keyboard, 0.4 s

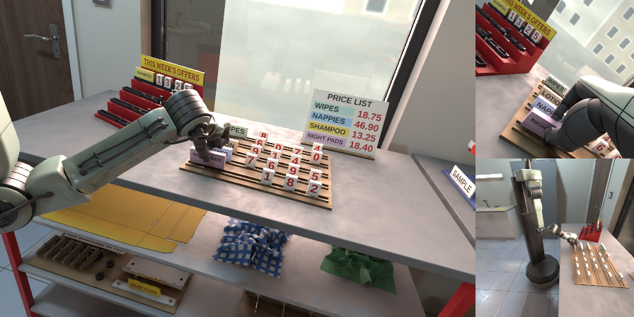R -32 359 704, 10 94 33, 27 -34 90, 0, tips 20 42 149, 22 70 150, 8 52 87, -13 48 77. Base. Camera 1269, 6 46 89, 99 -14 0

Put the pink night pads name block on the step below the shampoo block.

> a29 r57 w31 k1 e2 middle 0 1 -5 ring 0 1 -4
